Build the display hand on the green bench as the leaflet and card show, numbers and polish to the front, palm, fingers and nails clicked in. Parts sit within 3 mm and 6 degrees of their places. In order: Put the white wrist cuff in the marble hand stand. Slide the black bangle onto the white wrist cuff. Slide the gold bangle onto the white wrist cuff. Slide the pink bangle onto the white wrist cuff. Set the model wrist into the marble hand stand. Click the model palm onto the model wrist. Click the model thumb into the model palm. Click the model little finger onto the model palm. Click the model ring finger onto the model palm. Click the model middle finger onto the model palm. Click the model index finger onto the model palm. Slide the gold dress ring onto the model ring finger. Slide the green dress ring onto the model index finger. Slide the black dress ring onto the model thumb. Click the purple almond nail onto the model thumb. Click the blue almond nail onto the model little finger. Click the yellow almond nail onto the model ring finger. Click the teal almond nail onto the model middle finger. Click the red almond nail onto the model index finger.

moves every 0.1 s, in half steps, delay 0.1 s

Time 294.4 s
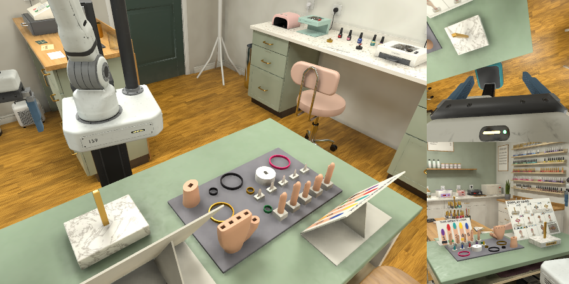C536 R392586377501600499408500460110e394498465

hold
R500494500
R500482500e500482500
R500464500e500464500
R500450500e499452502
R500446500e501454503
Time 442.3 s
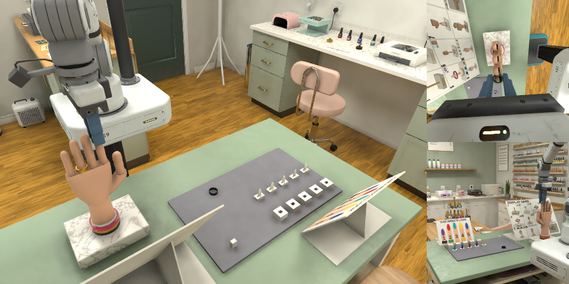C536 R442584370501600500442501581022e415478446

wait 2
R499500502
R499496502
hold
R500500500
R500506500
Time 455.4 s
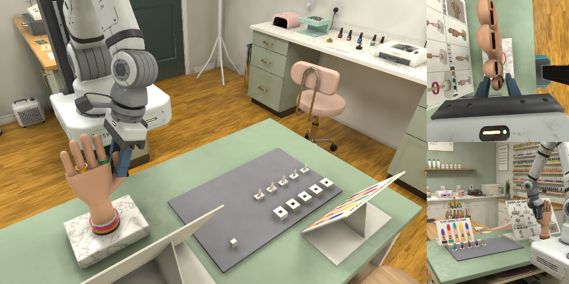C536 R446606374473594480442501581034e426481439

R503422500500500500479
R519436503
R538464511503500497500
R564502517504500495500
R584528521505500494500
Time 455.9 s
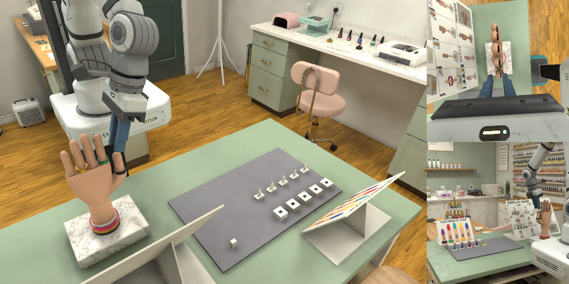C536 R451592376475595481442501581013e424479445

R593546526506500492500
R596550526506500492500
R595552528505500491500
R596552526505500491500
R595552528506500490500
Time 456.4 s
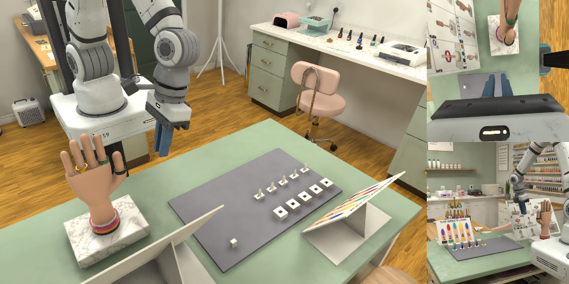C536 R475603382481597485442501581013e438485438

R596552526506500490500
R595552528506500490500
R595552528506500492500
R596552526506500492500
R596552526506500490500
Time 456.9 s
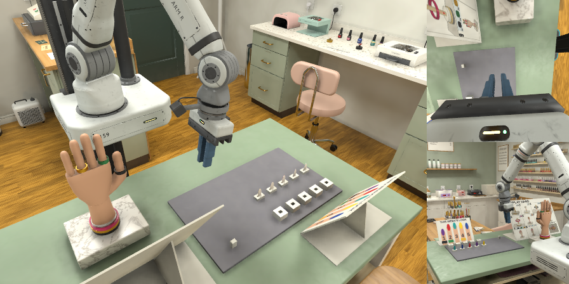C536 R500616389487599491442500581013e456495433

R596552526506502490500
R595552528506500490500
R596552526505500491500
R596552526505500491500
R593550526505500491500
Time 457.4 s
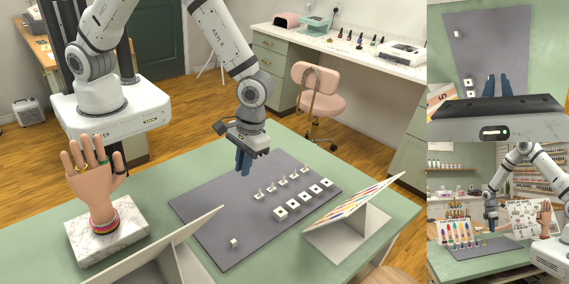C536 R525630396494600496442500582013e472508431

R589548525505500491500
R571538518504500493500
R549526513502500494500
R525512505
hold
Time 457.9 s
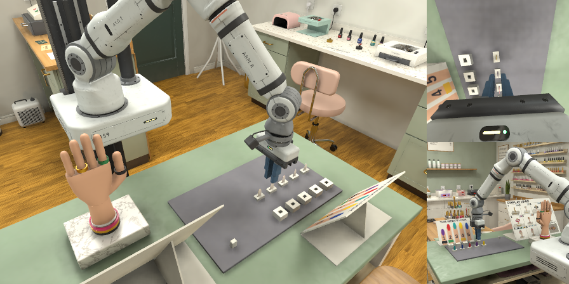C536 R542639401499600499442500582013e481517431

R500500500501500498500
hold
hold
hold
R500516503
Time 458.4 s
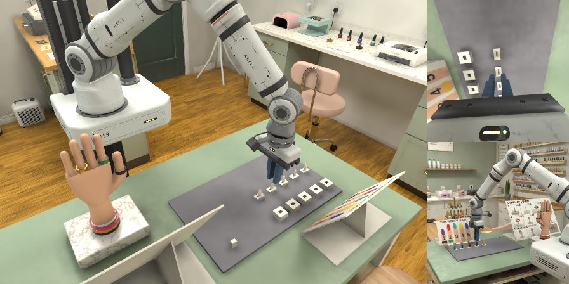C536 R543640401500600500442500582013e481518431

R500530506
R500532506
R500518503
R500508500
hold
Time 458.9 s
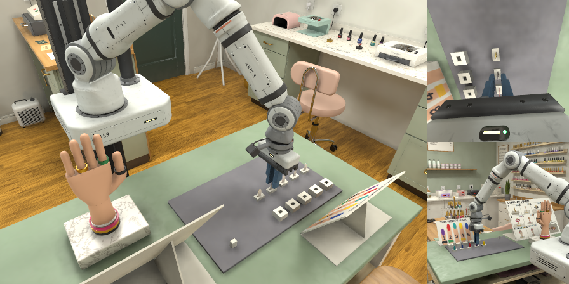C536 R543645402500600500442500582013e484521430

hold
R498498499500500500487
R497498500
hold
hold
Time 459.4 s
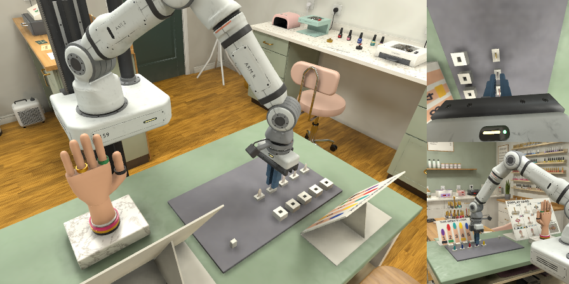C536 R543645402500600500442500582002e483521430

hold
hold
R500486500
R500472500
R496454499
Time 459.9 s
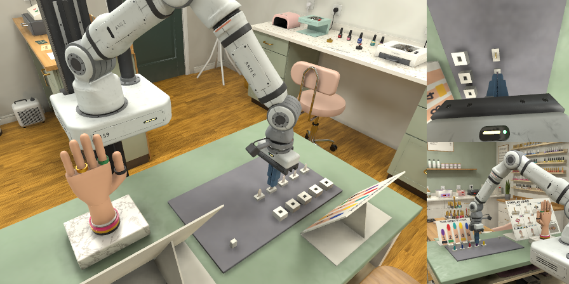C536 R543644402500600500442500582000e483521430

R488440498
R471424491
R453412487
R435414481
R423422479
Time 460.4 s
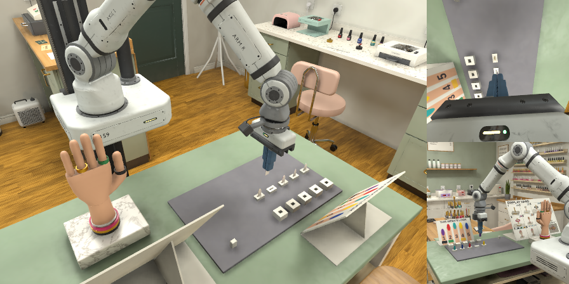C536 R536626400501600500442501582000e474509432

R414434477
R410440476
R406446475
R403450475
R401454474
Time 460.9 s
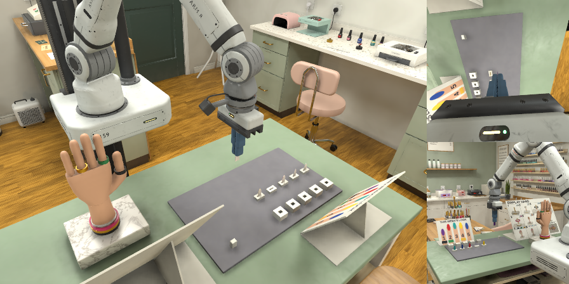C536 R511609393501600500442501582000e451491435

R400458473
R398460472
R398462472
R400462473
R400464473
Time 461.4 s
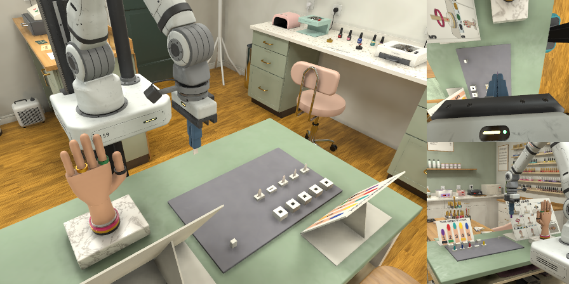C536 R485598386501600500442501582000e433483439

R397464473
R397462473
R398462472
R401464471
R409468475
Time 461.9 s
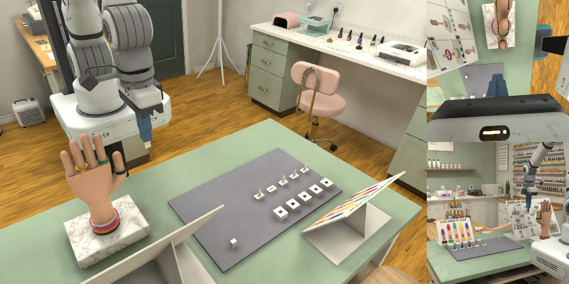C536 R459589379501600500442501582000e419479446

R420476477
R448496485
R474516491
R491518495
hold
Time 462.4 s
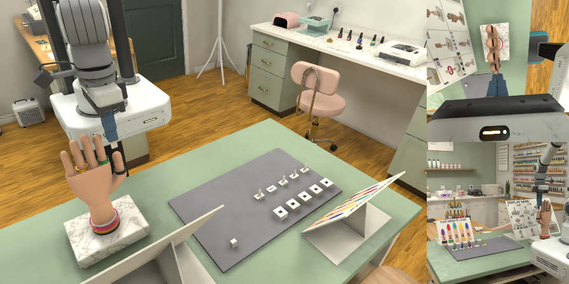C536 R447588376501600500442501582000e416478447

hold
hold
hold
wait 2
R502508501
R503516500500498500500
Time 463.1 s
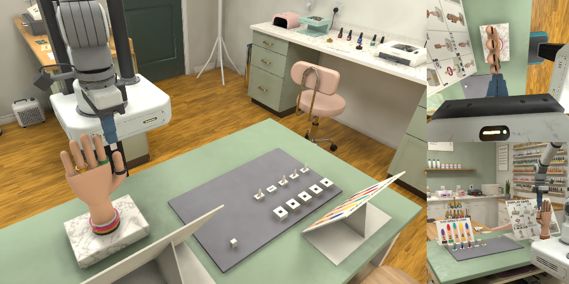C536 R447588376500600500442501582000e416478447

R503520500
R503518500
R500514500
R500510500
R500508500
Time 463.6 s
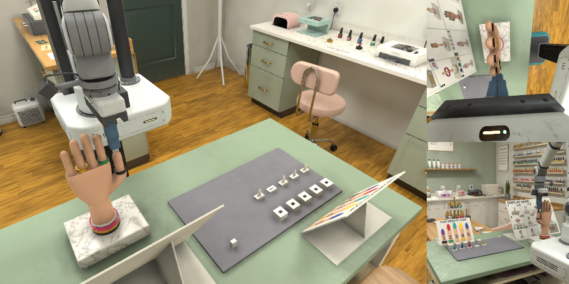C536 R447593376500600500441501581000e417479444

R499508502
R499512502
R502514501
R502516501
R500520500
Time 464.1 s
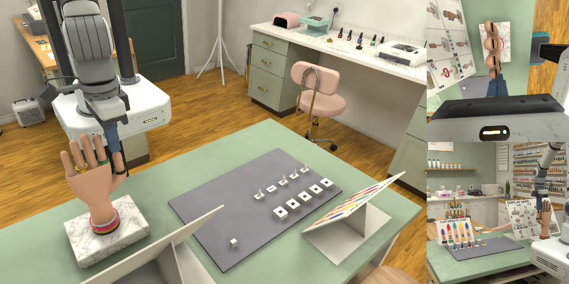C536 R447594376501600499442501581000e418479443

hold
R502516501
R502506501
R502494501
R502492501
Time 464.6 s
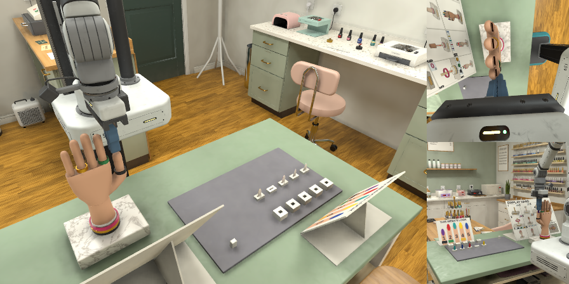C536 R447594376500600499442501581000e418479443

hold
hold
R502492501500500500511
hold
hold
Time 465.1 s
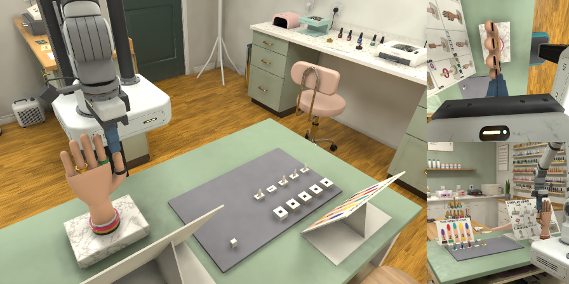C536 R447594376500600500442500581004e418479443

hold
R498500499
hold
hold
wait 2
R502480501
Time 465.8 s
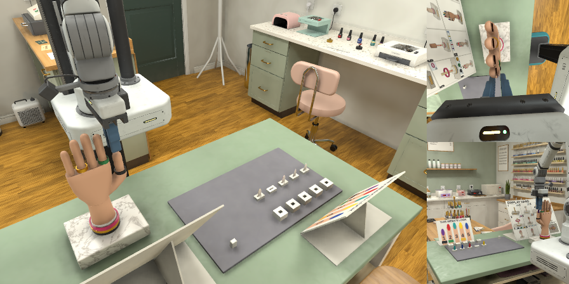C536 R447593376500600500442500581011e417479444

R506462502500500500503
R528464510
R553484518
R580512526
R595534530
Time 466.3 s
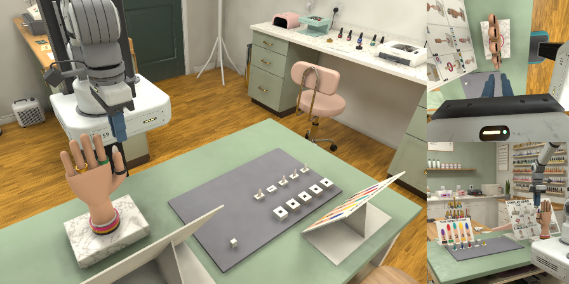C536 R453587378500600499442501581014e417478447

R601546536
R601550536
R601550536
R602550534
R602550534
